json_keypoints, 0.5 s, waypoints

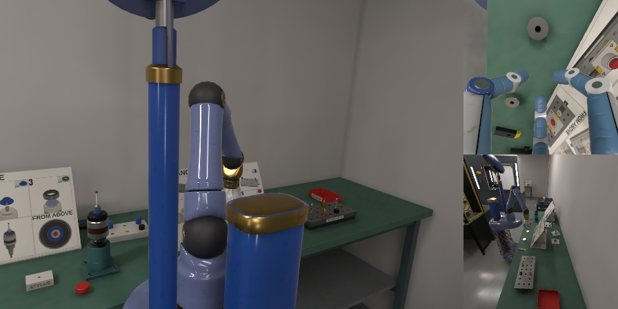R 371 -257 107, 5 1 -100, 97 -24 4, 38, tips 0 -27 146, 23 13 146, -23 13 147. Base. Camera -600 361 641, 82 -53 -23, -53 -85 5
{"arm": {"points": [365.5, -258.1, 227.2, 343.1, -249.9, 106.1, 399.0, -263.8, 108.6], "thumb": [0.0, -26.8, 146.4], "index": [23.2, 13.5, 146.2], "middle": [-23.3, 13.3, 146.5]}, "base": [0.0, 0.0, 0.000]}

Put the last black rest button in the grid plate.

{"arm": {"points": [439.7, -69.1, 254.1, 415.4, -60.3, 133.4, 471.4, -74.3, 134.9], "thumb": [0.0, -26.9, 146.4], "index": [23.4, 13.5, 146.1], "middle": [-23.2, 13.2, 146.6]}}
